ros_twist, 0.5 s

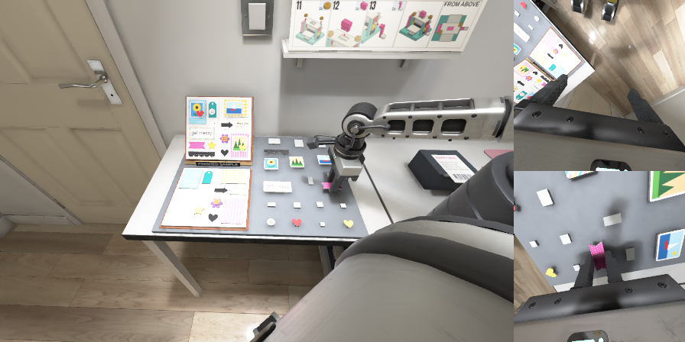R 284 -440 849, 0 0 -100, 80 -60 0, 21. L 388 110 1229, 0 0 -100, 0 100 0, 110. Base. Head -35 46. Camera 105 -46 1287, 57 -40 -72, -57 -82 0

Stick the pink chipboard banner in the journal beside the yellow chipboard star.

right_twist: {linear: {x: 0.101, y: 0.211, z: 0.005}, angular: {x: 0.00, y: 0.00, z: 0.00}}
right_gripper: {position: 0.015}
left_twist: {linear: {x: 0.000, y: 0.000, z: 0.000}, angular: {x: 0.00, y: 0.00, z: 0.00}}
left_gripper: {position: 0.110}
cmd_vel: {linear: {x: 0.000, y: 0.000}, angular: {z: 0.000}}
head: {pan: 0.00, tilt: 0.00}
